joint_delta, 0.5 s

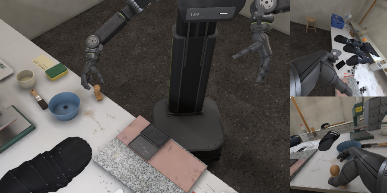R joints -49 10 50 95 115 -40 -22, 190 -502 77, 67 46 -58, 57 -82 0, 57, tips 13 5 104, 20 75 105, 5 75 105, -8 34 55, -18 33 50. L joints 120 38 -107 128 -120 68 -3, 508 36 448, 47 -71 -52, -61 -69 39, 81, tips 13 10 103, 18 -89 104, 3 -90 105, -11 -90 102, -24 -88 86. Torso joints 777. Camera 1204 -304 1108, -67 2 -74, 4 100 -1

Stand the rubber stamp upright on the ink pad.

R518500485487490507492493t500505500i500496500m500495500r500500500l500500500
